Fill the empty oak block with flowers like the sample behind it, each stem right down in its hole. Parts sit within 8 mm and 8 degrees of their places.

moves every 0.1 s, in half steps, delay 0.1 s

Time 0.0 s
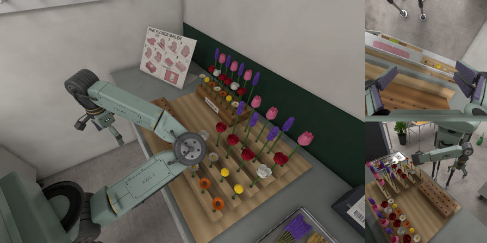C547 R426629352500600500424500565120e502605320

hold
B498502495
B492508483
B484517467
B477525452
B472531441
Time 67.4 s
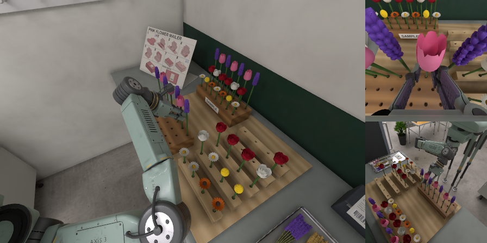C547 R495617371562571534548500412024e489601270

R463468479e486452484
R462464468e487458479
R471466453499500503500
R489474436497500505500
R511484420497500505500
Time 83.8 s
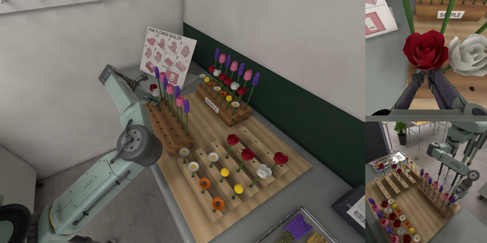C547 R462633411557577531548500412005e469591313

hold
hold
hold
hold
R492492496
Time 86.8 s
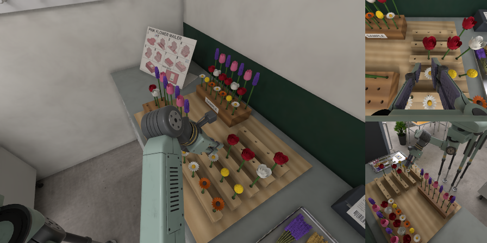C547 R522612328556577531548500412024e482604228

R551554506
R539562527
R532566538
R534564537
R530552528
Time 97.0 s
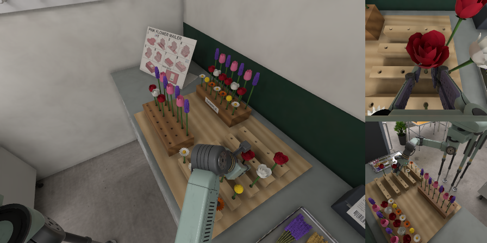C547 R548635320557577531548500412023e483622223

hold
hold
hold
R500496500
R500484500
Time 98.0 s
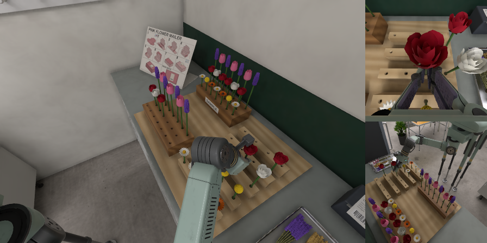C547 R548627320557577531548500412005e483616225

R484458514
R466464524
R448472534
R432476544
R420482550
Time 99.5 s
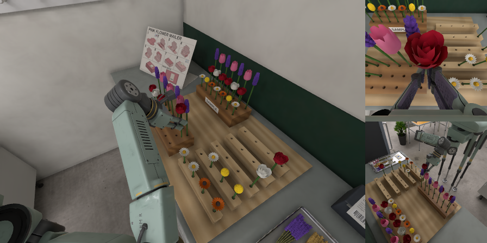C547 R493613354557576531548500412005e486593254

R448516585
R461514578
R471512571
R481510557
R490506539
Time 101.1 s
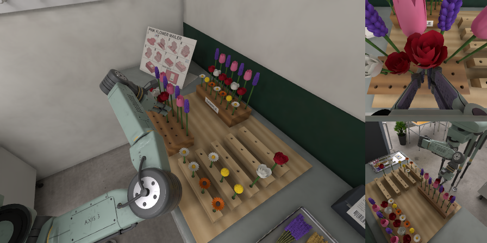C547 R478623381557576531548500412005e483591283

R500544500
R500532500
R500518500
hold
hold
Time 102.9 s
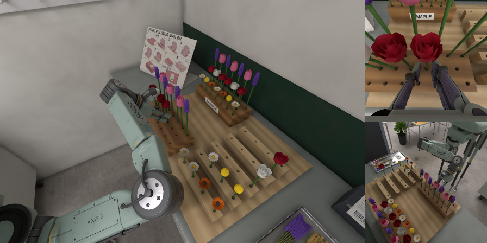C547 R474628380557576531548500412024e484594283

R485440444
R505444427
R528454415
R548462410
R561470410
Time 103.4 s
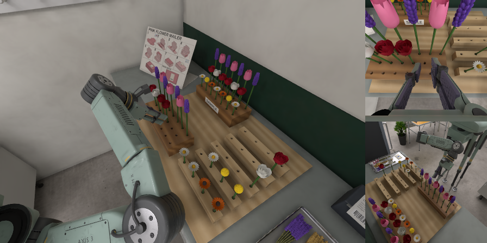C547 R475614361557576531548500412024e485589269

R569474411
R576478411e490510387
R578482413e482510390
R576484418
R580486418
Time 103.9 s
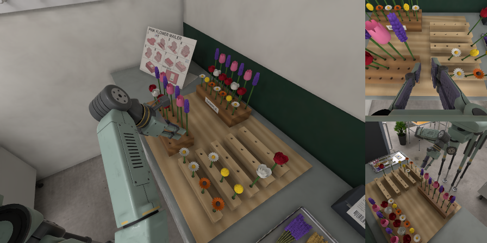C547 R494607338556576531548500412024e484593241

R578488419
R580488418
R581490420
R585494419
R584500423
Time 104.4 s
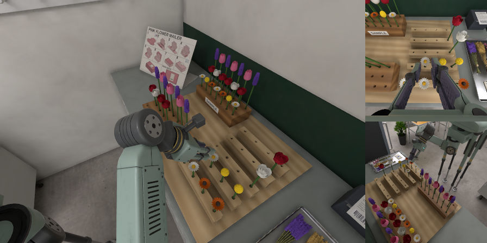C547 R515604316556577531548500412024e478602221

R584506430e486536465
R590522434e491542473
R589538445
R581554465
R573568484
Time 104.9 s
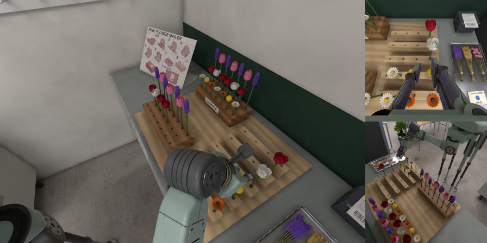C547 R538610299556577531548500412024e475613211

R560580509
R548582530
R538574538
R534562537
R525544525
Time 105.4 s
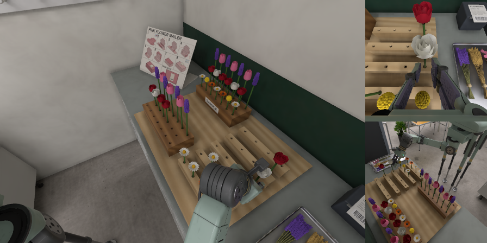C547 R552628302556577531548500412024e477624214

R518526515
R510512505
hold
hold
hold
hold
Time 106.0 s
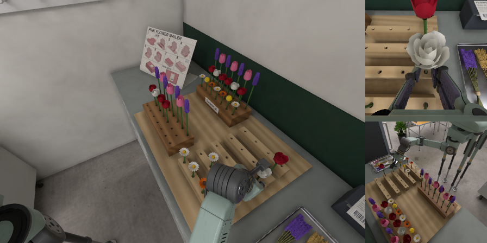C547 R556635306557576531548500412024e479626217

R500500500500500500482
hold
hold
hold
hold
hold
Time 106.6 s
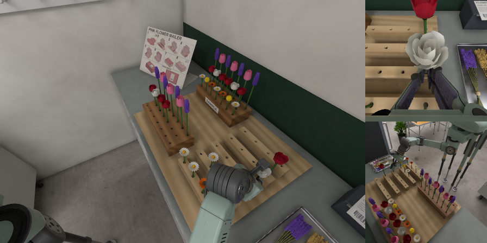C547 R556635306557576531548500412005e479626217

R501496502
R501484502
R500468500
R500454500
R500444500
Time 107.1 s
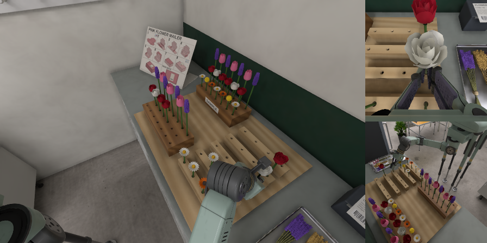C547 R556632306556577531548500412005e480624217

R500444500
R497448503
R486460515
R472464535
R455470553e511480528
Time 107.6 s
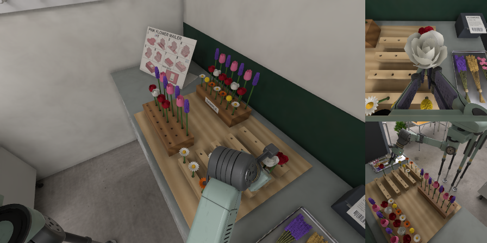C547 R555618307556577531548500412005e481616220

R440476566e514480535
R429482577
R422488577
R415494575
R412496570
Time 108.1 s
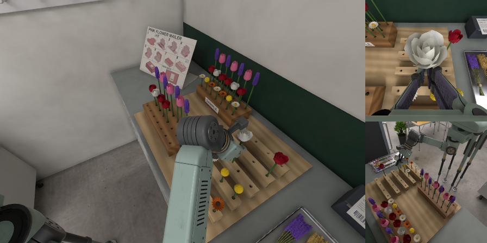C547 R539612325557576531548500412005e484609229

R406500561
R403502556
R399504553e509482546
R400506548
R401510552
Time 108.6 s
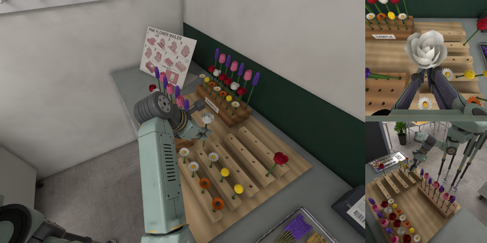C547 R513612341557576531548500412005e486603240

R401510558e499456559
R412512565e492444564
R427512571e490452571
R444514573e492472578
R461514572e494486578
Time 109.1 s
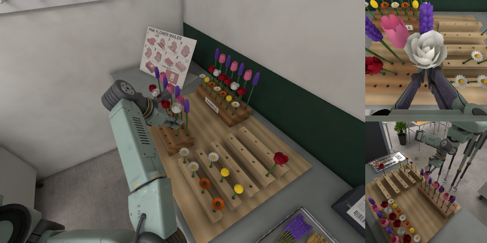C547 R489615357557576530547500412005e486592257

R478512560
R491508541
R497502522
hold
hold
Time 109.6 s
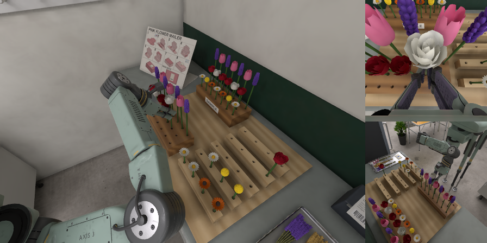C547 R484618371557577530548500412005e485589272

hold
R500506500
R499514498
R501526497
R502536499
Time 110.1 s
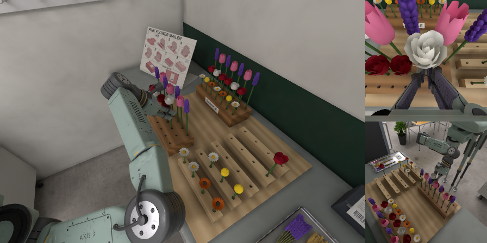C547 R484619371557576531548500412005e485590271

R500548500
R500552500
R500546500
R500532500
R500516500
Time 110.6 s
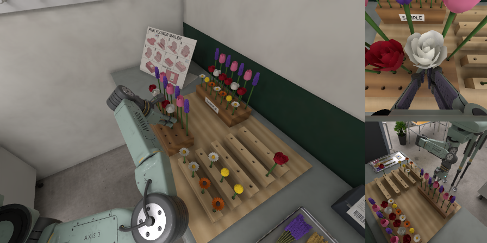C547 R484630371557576531548500412005e487595271

R500504500
hold
hold
R500500500500500500518
hold
hold
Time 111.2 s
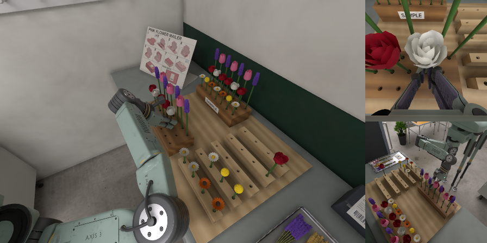C547 R484633371557576531548500412006e487596271

hold
hold
hold
R492492496
R480480492
R472466484
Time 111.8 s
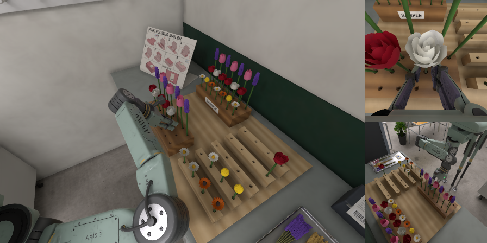C547 R483632371557576531548500412024e487596271

R468458479
R475458470
R492460458
R518466446
R542472435
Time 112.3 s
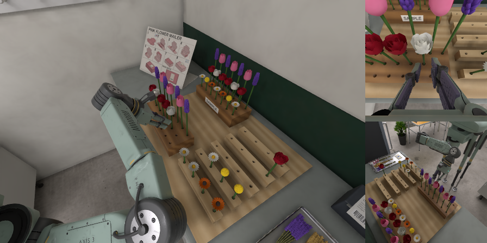C547 R477622364557576531548500412024e485590267

R563476430e506524416
R576482430
R587488433
R594490435
R594494441
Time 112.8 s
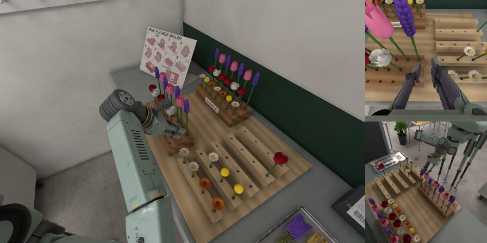C547 R494616346556577531548500412024e486596244

R597498442
R597500444
R597502444
R597506444
R598510446e494536468
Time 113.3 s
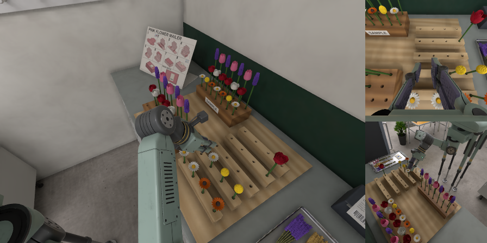C547 R520615330556577531548500412024e483605228

R598516446
R597522449
R599528450
R597534457
R595540468
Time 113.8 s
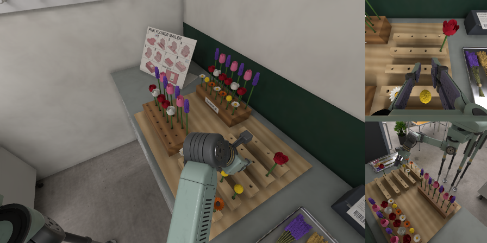C547 R544619317556577531548500412024e481613222

R593546482
R582546500
R570546519
R549536528
R529524524
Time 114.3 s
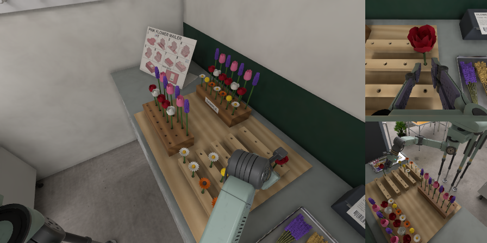C547 R570632312556577531548500412024e484619227

R514512516
hold
hold
hold
R500500500
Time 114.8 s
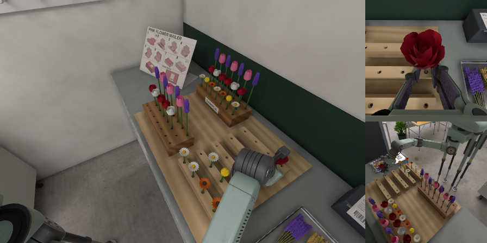C547 R574635315556577531548500412024e486620231

R500500500500500500483
hold
hold
hold
hold
hold
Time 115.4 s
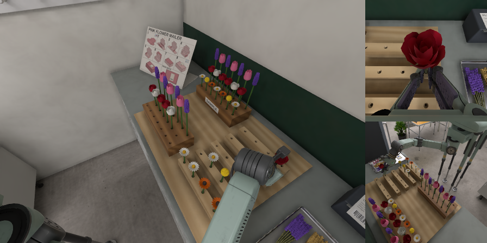C547 R574635315557576531548500412005e486620231

R500498500
R500484500500500500497
R500468500
R500452500
R501444502
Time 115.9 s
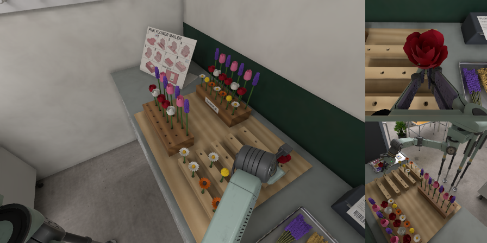C547 R574631315557577531548500412005e486618231

R500446500
R496452501
R481458506
R461464515
R438472523
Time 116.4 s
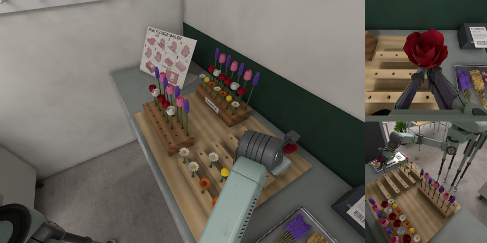C547 R571618316557577531548500412004e486611234

R422478530
R406484536e495492491
R401488537e496494495
R395494539
R395498539
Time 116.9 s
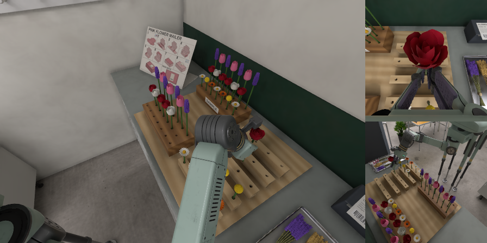C547 R548613325557576531548500412004e484608231

R396500541
R396502543
R395506546
R398508547
R397508551
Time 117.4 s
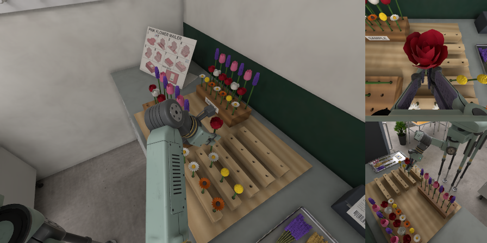C547 R520614336557576531548500412004e484603234

R401508552
R409510556e510480562
R418512557
R433512558
R449510555
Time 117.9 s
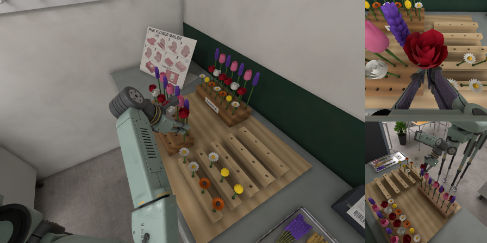C547 R495616351557576531548500412004e486597248

R468508549
R483506537
R492504522
hold
hold
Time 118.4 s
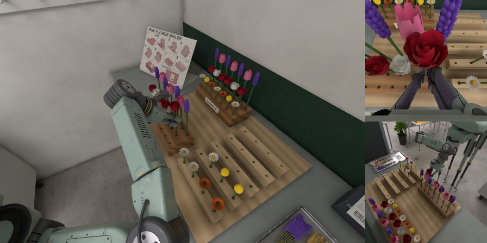C547 R489618361557577530548500412004e487593261

hold
R499506498
R499512498
R500524500
R500536500
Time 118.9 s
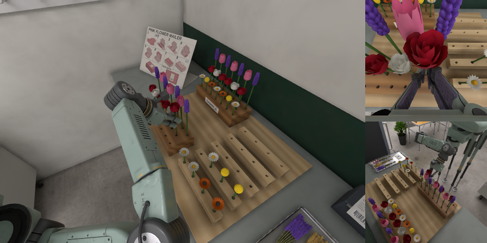C547 R489620361557576531548500412004e487594260

R502548499
R502552499
R500546500
R500534500
R500516500
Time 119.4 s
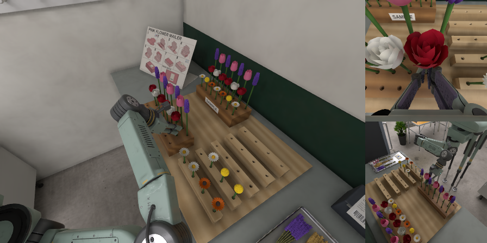C547 R489632361557576531548500412004e488599259

R500506500
hold
hold
R500500500500500500518
hold
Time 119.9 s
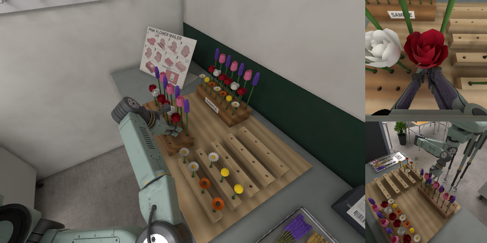C547 R489633361557576531548500412005e489600259

hold
hold
hold
hold
R497498499
R484494491
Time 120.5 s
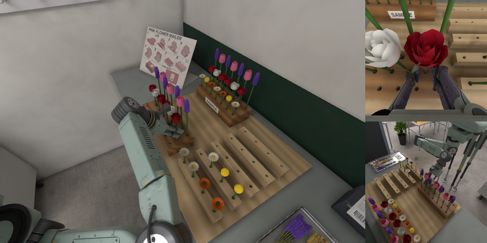C547 R489633361557576531548500412024e489600259

R469490483
R456488477
R451488474
R461490477
R476492485e499498503
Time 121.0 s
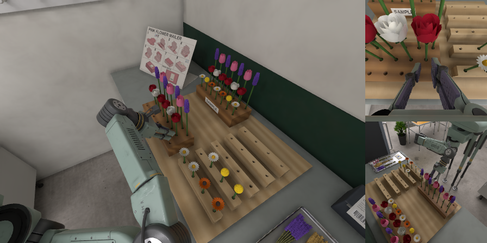C547 R481631356557576531548500412024e488597258

R489496493
hold
hold
hold
B496500500
B484501500
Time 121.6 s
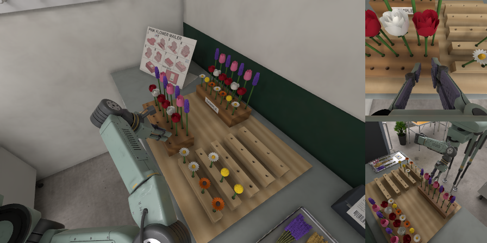C547 R477629354557576531548500412024e488597258

B468503500
B455504500
B449504500
R500500500 B449504501
B456504501
